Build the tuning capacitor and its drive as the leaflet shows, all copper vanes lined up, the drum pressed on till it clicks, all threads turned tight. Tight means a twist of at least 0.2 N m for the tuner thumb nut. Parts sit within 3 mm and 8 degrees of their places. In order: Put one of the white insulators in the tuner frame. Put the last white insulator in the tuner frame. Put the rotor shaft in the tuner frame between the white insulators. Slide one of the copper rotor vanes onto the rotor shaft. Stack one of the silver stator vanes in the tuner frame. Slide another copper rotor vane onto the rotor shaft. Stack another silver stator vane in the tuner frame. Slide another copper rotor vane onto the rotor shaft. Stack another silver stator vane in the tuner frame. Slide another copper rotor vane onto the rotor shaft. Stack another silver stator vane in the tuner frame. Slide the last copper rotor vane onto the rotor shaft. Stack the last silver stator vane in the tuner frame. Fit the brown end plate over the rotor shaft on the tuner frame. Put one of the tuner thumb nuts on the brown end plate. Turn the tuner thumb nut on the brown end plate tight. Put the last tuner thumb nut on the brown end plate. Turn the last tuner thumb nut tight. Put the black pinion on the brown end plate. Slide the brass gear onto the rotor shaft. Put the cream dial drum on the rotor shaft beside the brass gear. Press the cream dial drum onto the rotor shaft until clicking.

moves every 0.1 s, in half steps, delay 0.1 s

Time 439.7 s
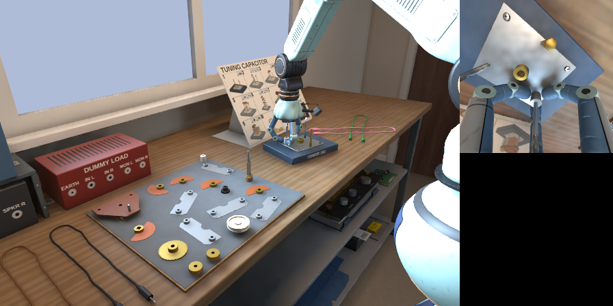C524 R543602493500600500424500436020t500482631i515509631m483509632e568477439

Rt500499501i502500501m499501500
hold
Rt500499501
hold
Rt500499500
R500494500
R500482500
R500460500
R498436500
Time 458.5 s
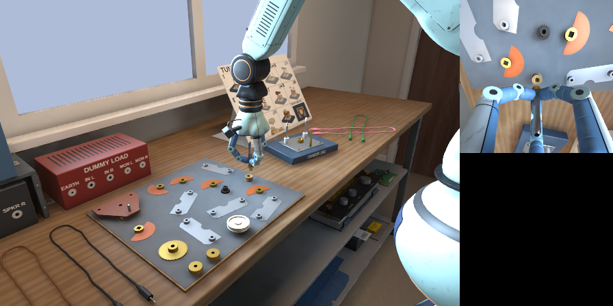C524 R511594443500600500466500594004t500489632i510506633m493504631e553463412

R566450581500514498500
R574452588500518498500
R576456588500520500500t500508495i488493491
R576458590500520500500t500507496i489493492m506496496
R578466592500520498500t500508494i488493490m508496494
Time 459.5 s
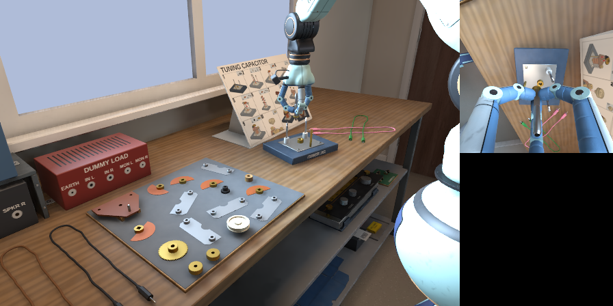C524 R550575489500600499495501600004t500489632i510506633m493504632e576460427

R516554520t500508494i487492489m508495494
R506564506t500506495i489493491m506497496
R500552498t500507494i488492489m507496495
R500532498t500509494i486492488m509495494
R500514498t500508495i488493490m507496496
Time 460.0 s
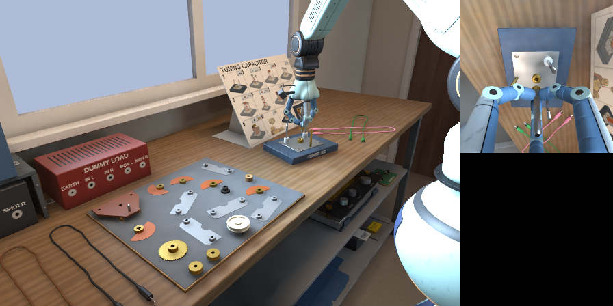C524 R555589494501600500496500600004t500489632i510506633m493504632e575468435

R500504500t500507496i489493491m506497497
Rm506497496
hold
R500500500
hold
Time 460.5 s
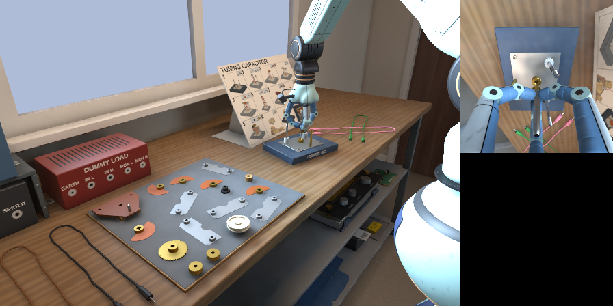C524 R555591494501600500496500600004t500490632i509506633m492504632e575469436

hold
R498502500500502500500
R498506498
R498508498
R498508498
R498508500
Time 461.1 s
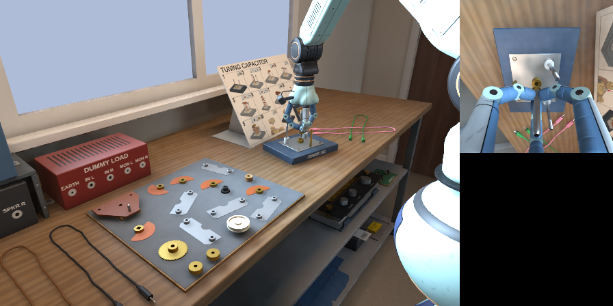C524 R555592494501600500497500600004t500490632i509506633m492504632e575469436

R500510500
R500512500
R500512500
R500510500
R500510500
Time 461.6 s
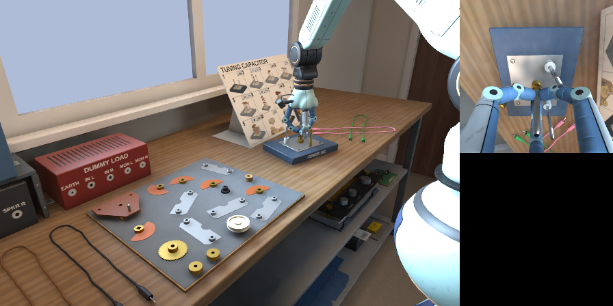C524 R555595494501600500497500600004t500490632i509506633m492504632e574471437

R500510500
R500508500i488493490m506497497
R500506500
Rt500507495i488492489m506497496
R500504500t500508494i487492488m508496495
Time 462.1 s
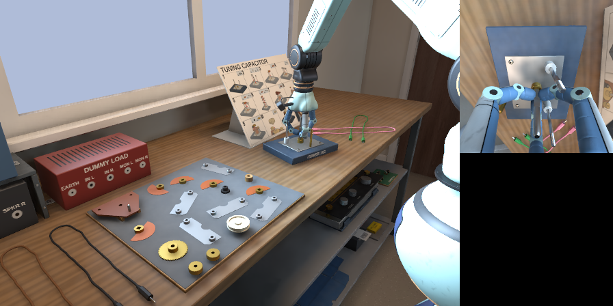C524 R555597494501600500497500600004t500490632i509507632m492504632e574472438

Rt500509494i486491487m509495494
Rt500509493i485491486m510495493
R500500500
hold
hold
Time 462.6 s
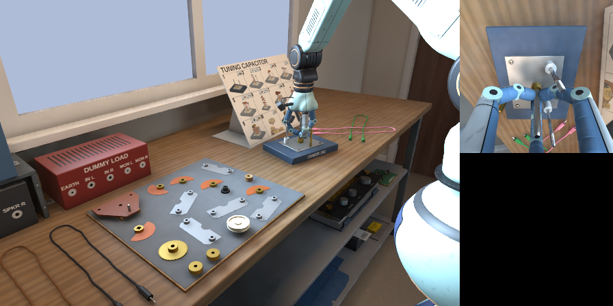C524 R555597494501600500497500600004t500490632i509507632m492504632e574472438

hold
Rt500507496i489493491m507496496
Rt500502499i496498498m502499499
Rt500499500i501501500m499501500
Rt500496500i503502500m497502500
Rt500494500i505502500m494503500
Rt500493500i507503500m492504500
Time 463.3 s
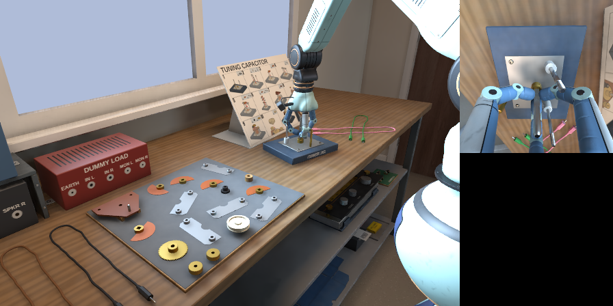C524 R555597494501600500497500600008t500488633i511508633m491505632e574472438

Rt500496500i504501500m495503500
hold
hold
hold
R500492500
R500478500
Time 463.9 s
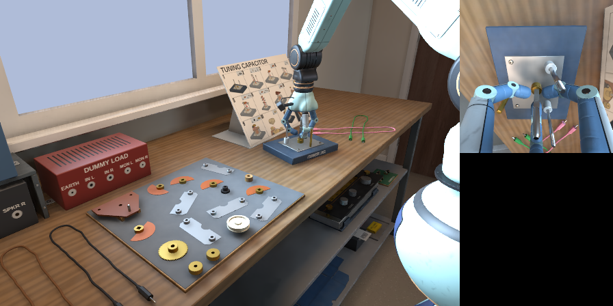C524 R555597494501600500497500600020t500482633i516509632m485509632e574472438

R500456500
R500436500
R498426500
R492430496t500494500i505503500m495503500
R474452487
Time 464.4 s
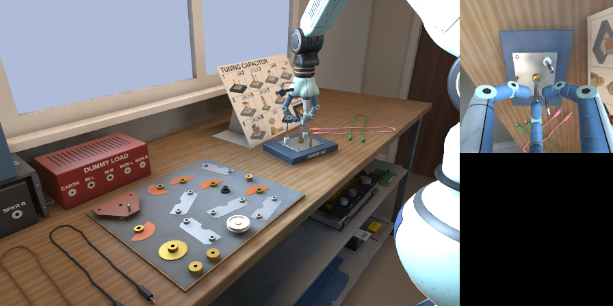C524 R555583494500600500497500600020t500482633i516509632m485509632e576465432

R453472475500498500500i504502500
R429492459500492500500
R411508448498486500500
R401520442498480500500
R399524442500474500500
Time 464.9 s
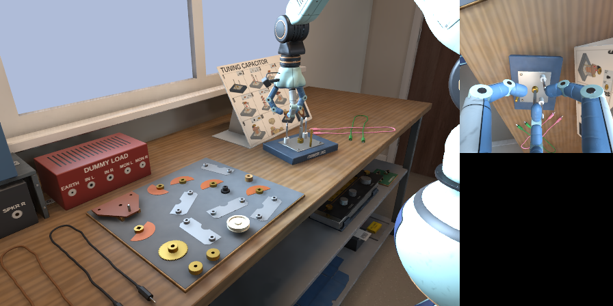C524 R539577485501600500491500600031t500476632i520512633m480512632e571461425

R399526440500470502500
R397526440500470502500
R399528440498470502500
R401528440498470502500
R397528440500470502500
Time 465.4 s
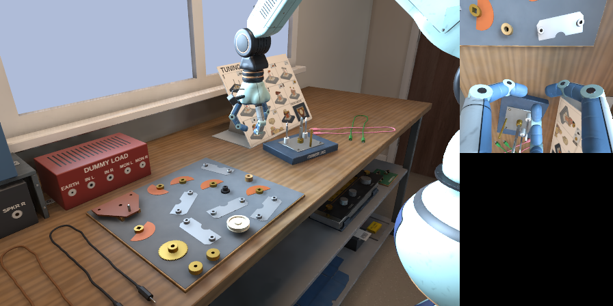C524 R512584469501600500465500594032t500476633i520512633m480512632e556466421

R399528442500470502500
R399528440500470500500
R399528442500472500500
R401528442500476502500
R407530444498482502500
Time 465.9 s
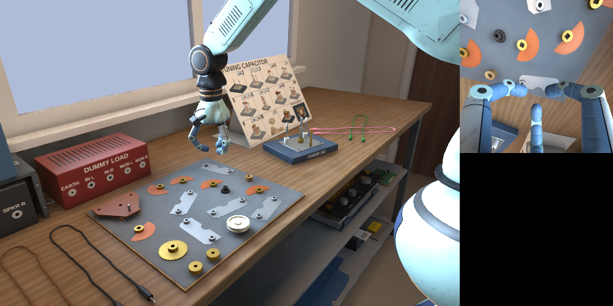C524 R483592452501600500440501580032t500476633i520512633m480512632e540477415

R423532456500488502500
R441534467500494502500
R466530479
R486524490
R496514498
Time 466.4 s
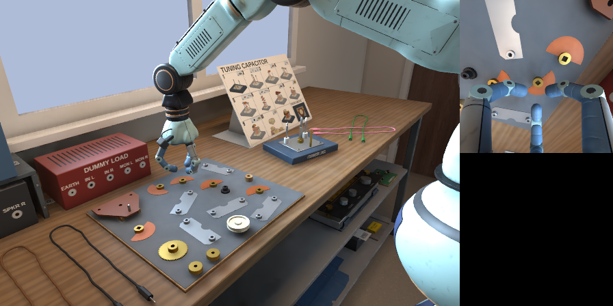C524 R465600441501600500432501574032t500476633i520512633m480512632e529490410

hold
hold
hold
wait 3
R500506498500498500500
R502514496500496500500
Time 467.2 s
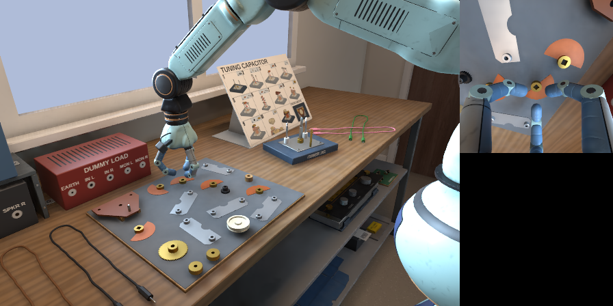C524 R464602441500600500433500574032t500476633i520512633m480512632e528491410

R502524496500494500500
R500528498500494500500
R500522498
R500514500
R500506500
